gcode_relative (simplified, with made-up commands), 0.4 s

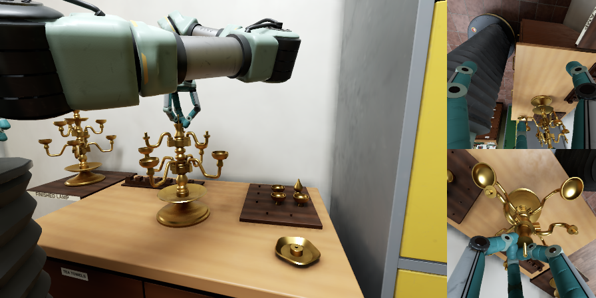R 363 -405 1165, 0 1 -100, 30 95 1, 11, tips 0 -13 144, -12 6 131, -10 -11 138. L 429 70 1153, -14 -27 -95, 99 4 -15, 142, tips 0 82 147, 71 -41 147, -71 -41 147. Base. Camera -234 -348 1198, 94 -28 -18, -29 -96 -2

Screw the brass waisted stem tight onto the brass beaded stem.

T1 G91 G1 X0.4 Y1.2 Z0.2 A0.1 B-0.2 C-4.9 S0.4
T1 M100 (thumb) -0.5 0.8 2.1
T1 M100 (index) -2.9 -3.5 -1.8
T1 M100 (middle) 2.2 4.9 3.0
T2 G91 G1 X0.2 Y0.8 Z-0.1
